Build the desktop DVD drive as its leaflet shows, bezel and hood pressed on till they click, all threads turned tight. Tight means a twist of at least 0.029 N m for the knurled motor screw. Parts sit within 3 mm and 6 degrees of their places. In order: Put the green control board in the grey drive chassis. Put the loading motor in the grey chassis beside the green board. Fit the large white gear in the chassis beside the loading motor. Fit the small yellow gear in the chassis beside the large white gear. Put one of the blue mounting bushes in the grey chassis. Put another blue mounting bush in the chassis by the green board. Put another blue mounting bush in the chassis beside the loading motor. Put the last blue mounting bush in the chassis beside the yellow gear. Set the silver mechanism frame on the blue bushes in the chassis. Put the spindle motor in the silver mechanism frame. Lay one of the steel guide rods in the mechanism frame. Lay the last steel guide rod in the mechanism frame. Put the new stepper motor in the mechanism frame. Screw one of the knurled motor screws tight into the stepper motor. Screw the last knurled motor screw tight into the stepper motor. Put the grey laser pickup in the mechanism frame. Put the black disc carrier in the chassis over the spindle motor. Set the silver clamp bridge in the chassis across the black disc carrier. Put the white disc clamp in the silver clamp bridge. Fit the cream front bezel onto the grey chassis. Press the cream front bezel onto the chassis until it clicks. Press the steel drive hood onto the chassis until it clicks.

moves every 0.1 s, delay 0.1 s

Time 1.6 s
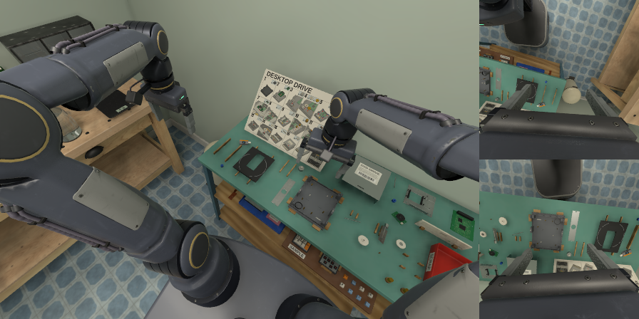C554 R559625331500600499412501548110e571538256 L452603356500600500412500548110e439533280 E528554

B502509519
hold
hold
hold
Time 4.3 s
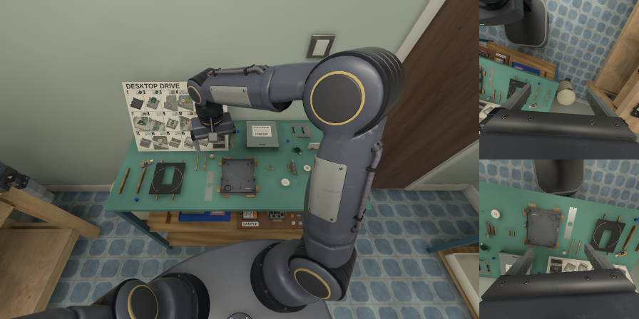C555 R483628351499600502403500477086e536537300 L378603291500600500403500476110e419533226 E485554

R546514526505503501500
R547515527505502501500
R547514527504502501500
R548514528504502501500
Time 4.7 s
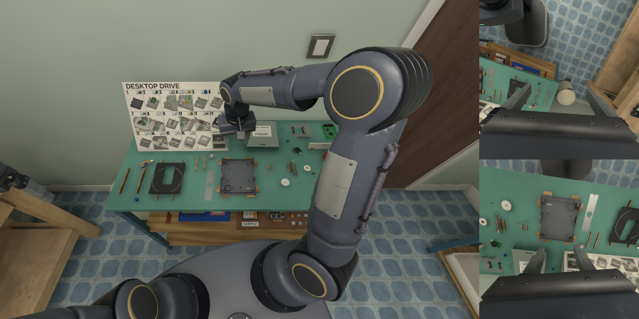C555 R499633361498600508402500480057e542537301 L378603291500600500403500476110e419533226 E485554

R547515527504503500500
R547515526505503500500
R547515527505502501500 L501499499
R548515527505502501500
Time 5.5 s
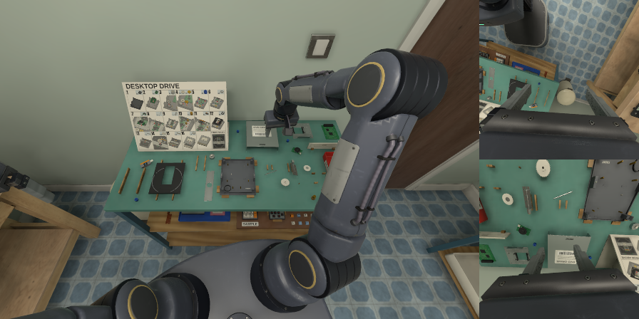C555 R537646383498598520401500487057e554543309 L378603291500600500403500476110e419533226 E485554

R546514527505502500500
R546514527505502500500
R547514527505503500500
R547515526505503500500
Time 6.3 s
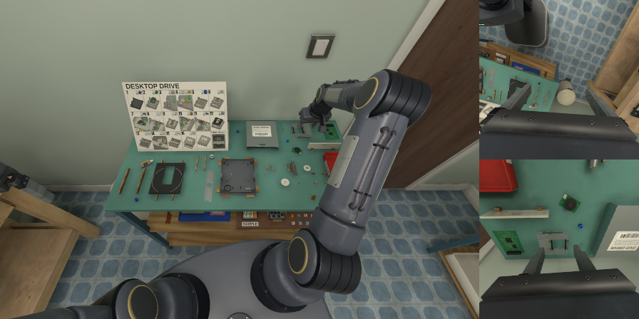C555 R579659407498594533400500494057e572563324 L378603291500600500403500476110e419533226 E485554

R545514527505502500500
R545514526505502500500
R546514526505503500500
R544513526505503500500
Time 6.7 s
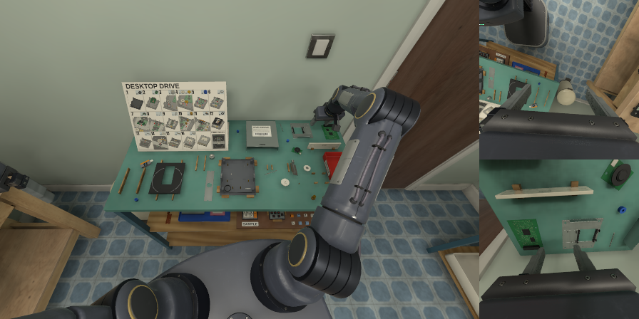C555 R598666419499592539400500498057e580578330 L378603291500600500403500476110e419533225 E485554

R538511523504502500500
R532510519503502500500
R521510512503501499500
R511512506
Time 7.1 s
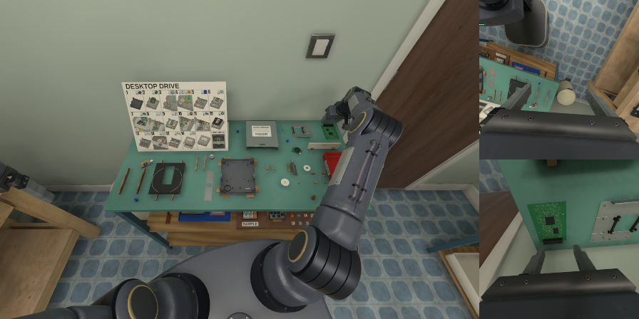C555 R612670427500591542400499500057e584592333 L378603291500600500403500476110e419533225 E485554

R503508502
R501503500
hold
hold
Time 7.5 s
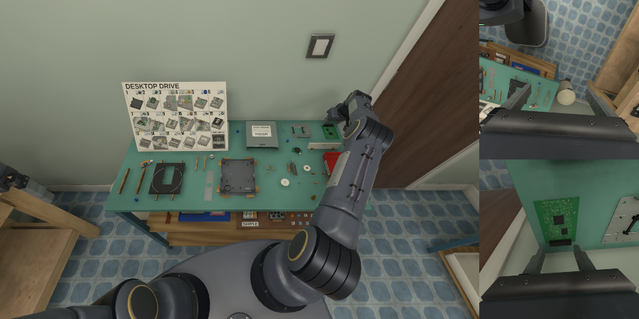C555 R615674428500590544400500501057e584598334 L378603291500600500403500476110e419533225 E485554

hold
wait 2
R498498499
R498497498
hold
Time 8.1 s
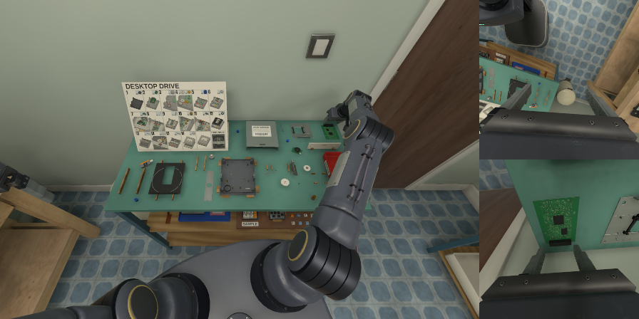C555 R615674429501590544400500501057e584598334 L378603291500600500403500476110e419533225 E485554

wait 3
R500499499
hold
hold
R499505500
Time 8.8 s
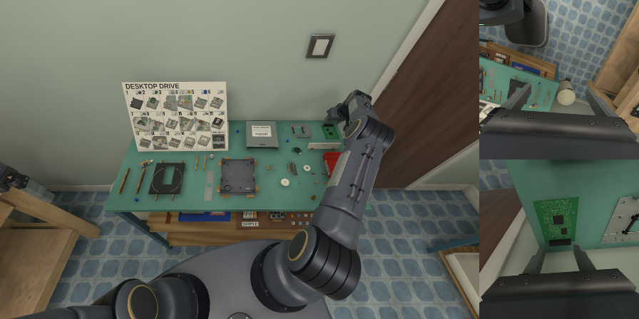C555 R615674428501590544400500501057e584597334 L378603291500600500403500476110e419533225 E485554

R498510500
R498511499
R500507499
R500505499
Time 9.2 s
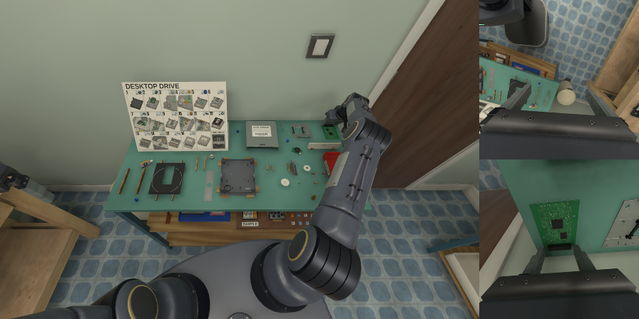C555 R615677429501590544400500501057e584599335 L378603291500600500403500476110e419533225 E485554

R499503499
R499502499
hold
R500500499
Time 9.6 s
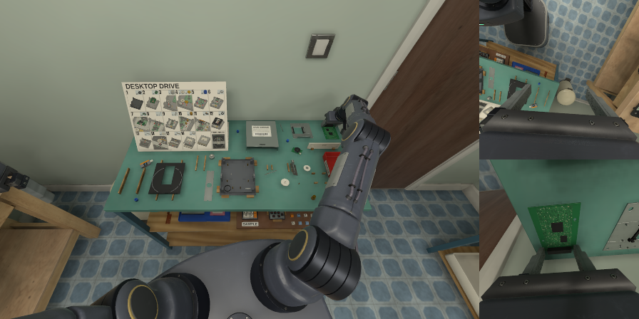C555 R615679429500590544400500501057e584601335 L378603291500600500403500476110e419533225 E485554

hold
hold
R500500499500500500460
R500500499500500500460
R500500499500500500460
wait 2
R500500499500500500460
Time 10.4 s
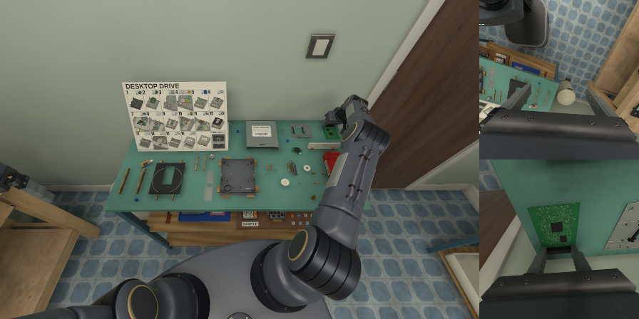C555 R615679429500590544400500501047e584601335 L378603291500600500403500476110e419533226 E485554

R500500499500500500490
R500500499500500500490
R500496499500500500490
R500490499
R497482498
R493477495
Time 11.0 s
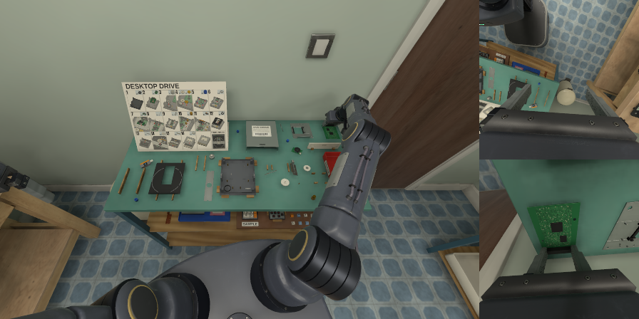C555 R615677429500590544400499501047e584599334 L378603291500600500403500476110e419533225 E485554

R487475493
R482479490
R473484487
R464489482
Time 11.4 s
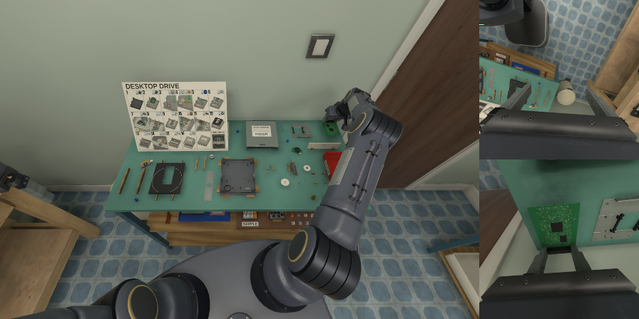C555 R610669426500590544400500501047e583588332 L378603291500600500403500476110e419533225 E485554

R457493478
R452496475
R451498475
R449499474
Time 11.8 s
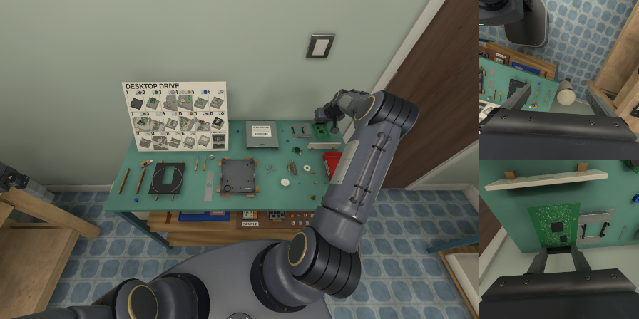C555 R593666419500590544400500501047e577572328 L378603291500600500403500476110e419533225 E485554

R450499474
R450499474
R450500475
R450500475
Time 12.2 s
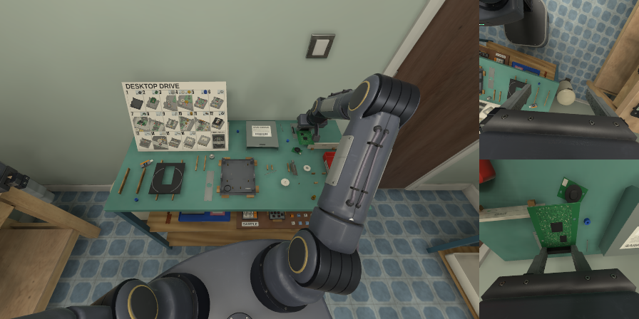C555 R572666408500590544400500501047e567561325 L378603291500600500403500476110e419533226 E485554

R450499475
R450499474
R450499475
R449499474
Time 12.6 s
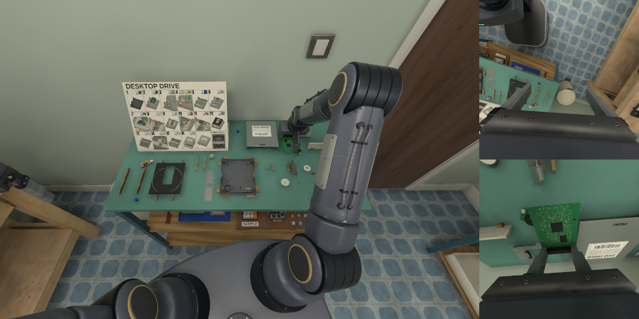C555 R552666399500590544400500501047e552553322 L378603291500600500403500476110e419533226 E485554

R450499475
R450500475
R450500475
R451500474
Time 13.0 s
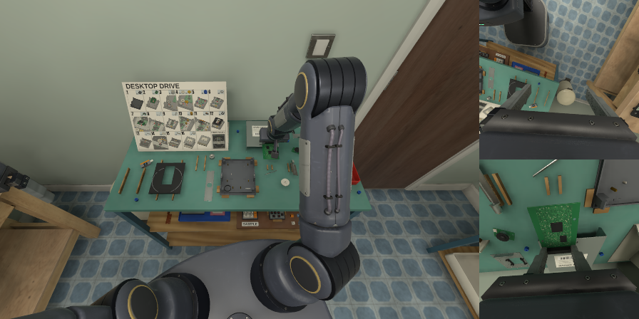C555 R530666389500590544400500501047e533549318 L378603291500600500403500476110e419533226 E485554

R452499476
R454499477
R460501479
R466503482
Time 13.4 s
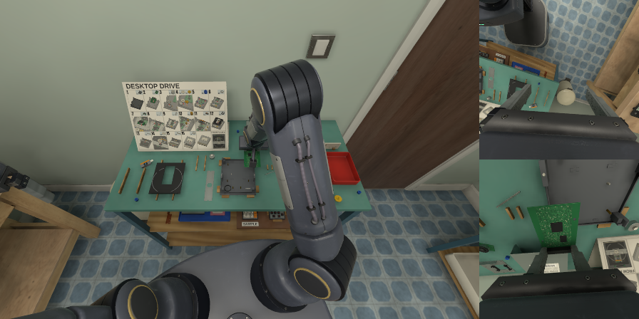C555 R508666378500590544400500501047e511548308 L378603291500600500403500476110e419533226 E485554

R475507487
R484512491
R491515495
R496517497
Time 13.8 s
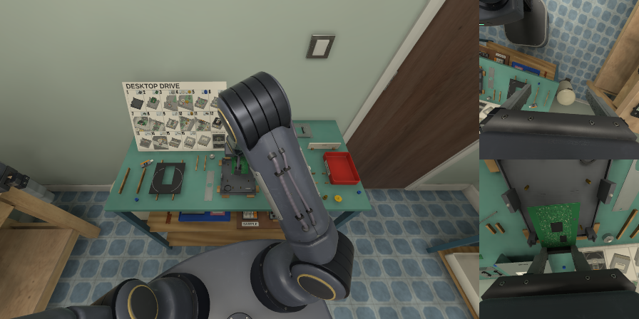C555 R499669373500590544400500501047e504550306 L378603291500600500403500476110e419533226 E485554

R499514499
R501507499
R502502500
hold
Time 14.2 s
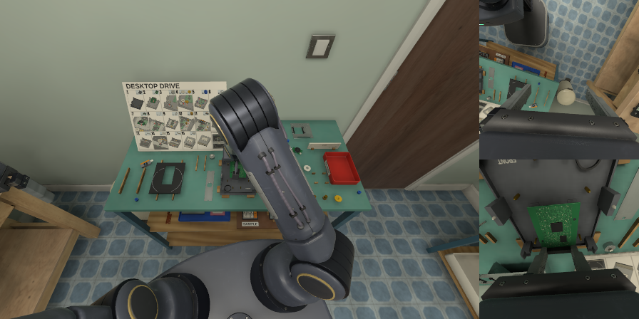C555 R498675373500590544400500501047e501554308 L378603291500600500403500476110e419533226 E485554

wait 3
R501499499
R502499499
hold
hold
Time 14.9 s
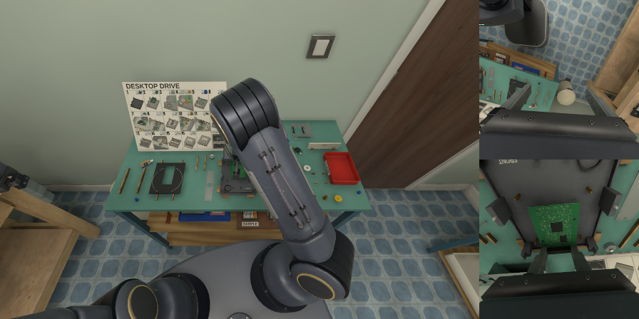C555 R498675373500590544400500501047e501554309 L378603291500600500403500476110e419533226 E485554

R501500499
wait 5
R501501500
R500503500
R500505499
R500505499
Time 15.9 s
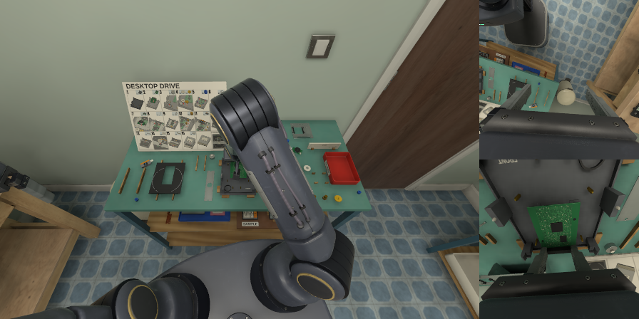C555 R498676373500590544400500501047e500555309 L378603291500600500403500476110e419533226 E485554

R501505499
R501504499
hold
hold
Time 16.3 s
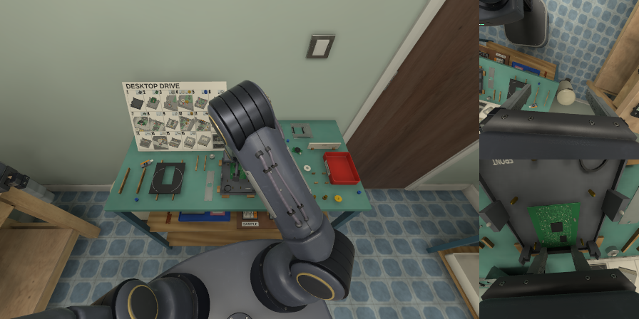C555 R498678373500590544400500501047e500556310 L378603291500600500403500476110e419533226 E485554

R501500499500500500510 L501499499500500500460
R501500499500500500507 L501499499500500500460
L501499499500500500460
hold
L502499500500500500460
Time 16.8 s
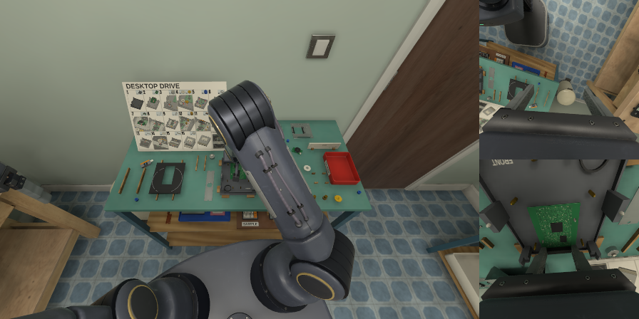C555 R498678373500590544400500501056e500556310 L378603291500600500403500476092e419533226 E485554

L502499500500500500460
R501500500 L501499499500500500463
L501499499
hold
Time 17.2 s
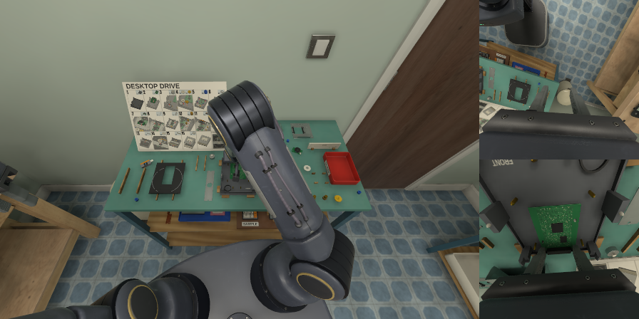C555 R498678373500590544400500501054e500556310 L378603291501600500403500476036e419533226 E485554

hold
R501498500 L503500500
R501492500 L507503504500503500500
R502484499 L512506510500506501500
R505476497499500500500 L518509517500508501500
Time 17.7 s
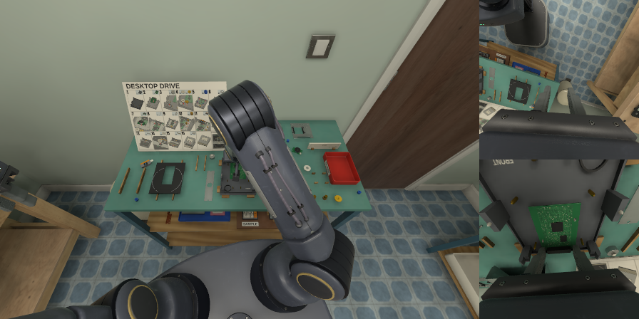C555 R498676373500590544400500501054e501554308 L379604293501600500402500478033e419533226 E485554

R512474493497499500500 L524512522501510500500
R526481486494497500500 L531516528500514500500
R539492478490496500500 L535519532500516500500
R546498474488496500500 L537520536500517500500
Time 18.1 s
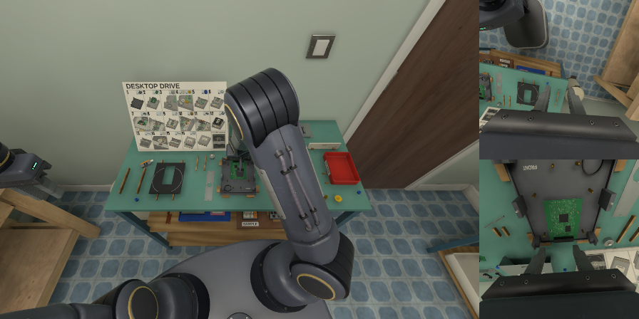C555 R505668369499592538400500498054e515545307 L390610303500600499400500495033e416534233 E485554

R549500472487495499500 L537520535501517500500
R550501471486495498500 L538521535501517500500
R552500470486495498500 L539521536501518500500
R550500472487495499500 L537521536500517500500
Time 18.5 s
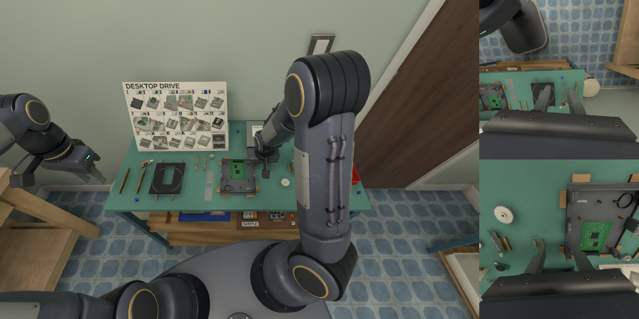C555 R522668359498597523400500492054e531542308 L403618316500600500401500516033e412535242 E485554

R548500472487495498500 L537521536500517500500
R542501476488496498500 L537521536500517500500
R533503481491497498500 L537520536501518500500
R520509488495498499500 L537521536501518499500
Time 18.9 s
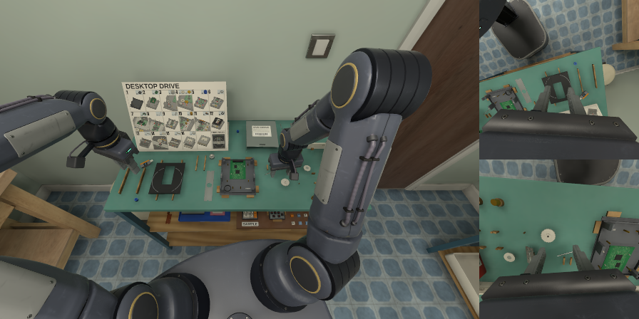C555 R541668348499600505401500485054e547541307 L418626331499600499408500540033e411538259 E485554

R508512494 L536521535501517499500
R501509498 L537522536501517500500
R500504499 L537521535501517500500
L537521535501518500500
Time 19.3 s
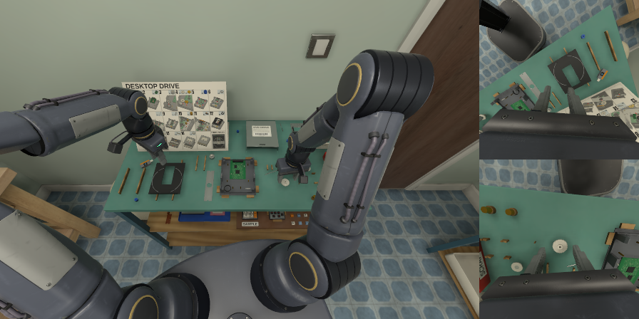C555 R546672344500600500401500483054e549543310 L436637348500600500423500564033e415547282 E485554

L536520536501518500500
L536520536500517500500
L537521536500517500500
L537522535501517500500
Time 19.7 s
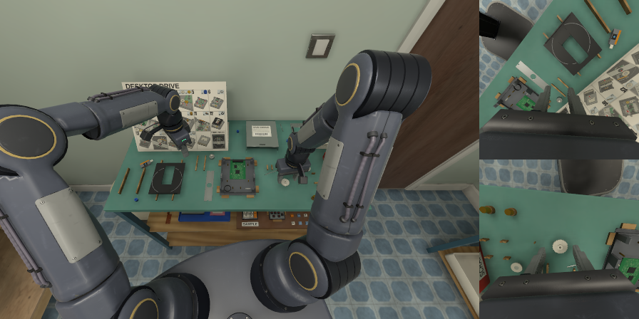C555 R546672344500600500401500483054e549543310 L449644361500600499439500579033e420555295 E485554

L534521533501516500500
L529522529501514500500
L522522522501511500500
R499499499 L515524515501508500500
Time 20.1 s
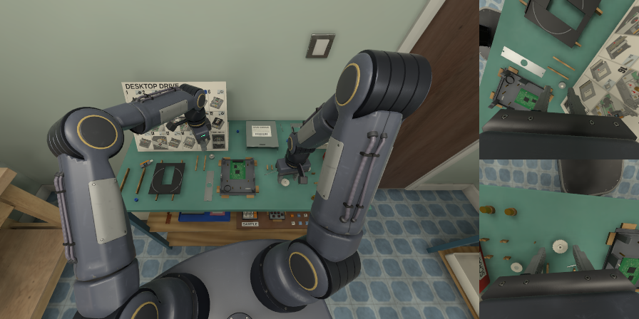C555 R546672344500600500401500483054e549543310 L465655376499600499461500592033e433571311 E485554

L509525509501505500500
L504527504
L501528501
L498523499
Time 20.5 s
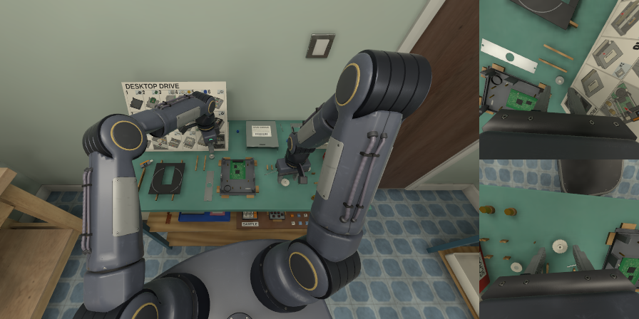C555 R546672344500600500401500483054e549543310 L469666379499600500467500594033e436578315 E485554

L499518499
L499509499
L500503499
hold
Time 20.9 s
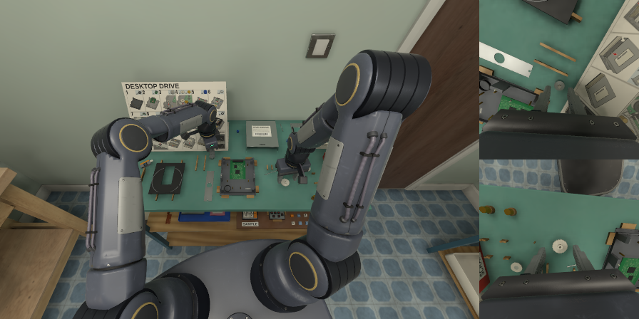C555 R546672344500600500401500483054e549543310 L468672379499600500466500594033e436580316 E485554

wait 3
R499499499 L499499498
L499498498
L499498498
R499499499
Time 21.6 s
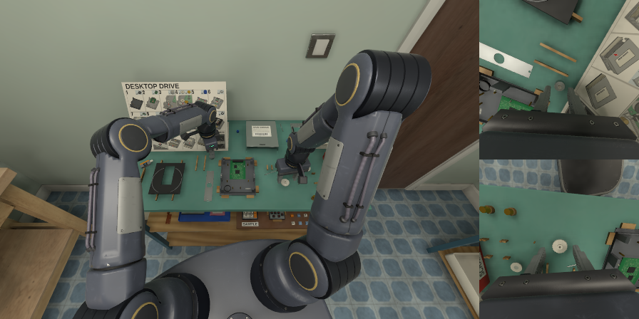C555 R546672344500600500401500483054e549543310 L468672379499600500466500594033e436580316 E485554

hold
hold
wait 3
L500507499500500499500
L500514500
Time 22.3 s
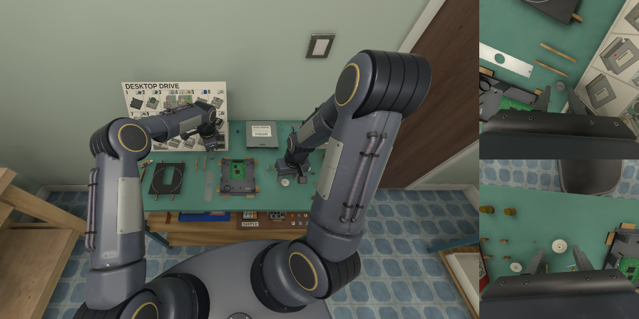C555 R546672344500600500401500483054e549543310 L468673379500600500466500594033e435581316 E485554

L500514500
L500509500
L499506499
L499504499
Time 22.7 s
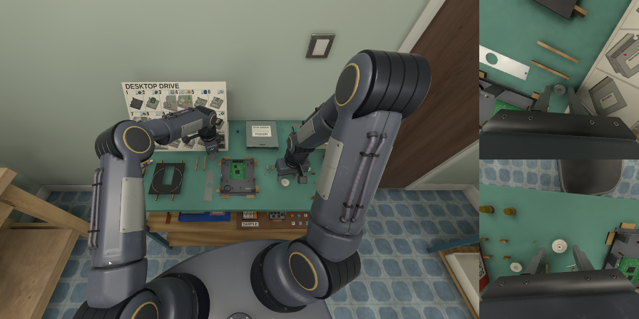C555 R546672344500600500401500483054e549543310 L468678379500600500466500594033e436583317 E485554

hold
L500500499
hold
hold
L499499499500500500467
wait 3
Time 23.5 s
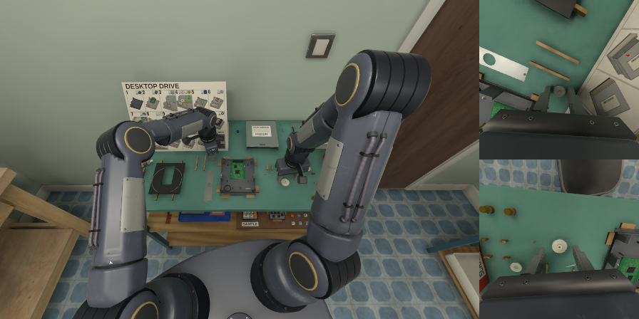C555 R546672344500600500401500483054e549543310 L468679379500600500466500594033e436584317 E485554

hold
hold
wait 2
L500496499
L500489499
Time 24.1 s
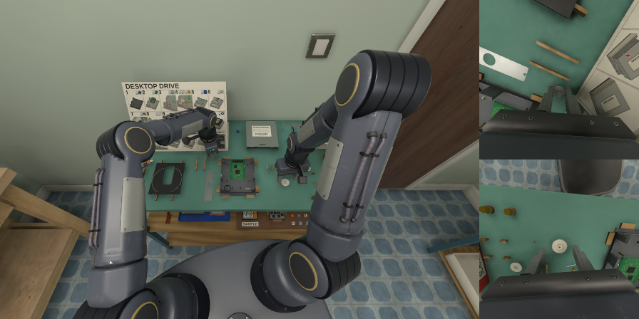C555 R546672344500600500401500483054e549543310 L468679379500600500466500594022e436584317 E485554

L500482499
L500476498
L502476493500499500500
L506478486500497500500
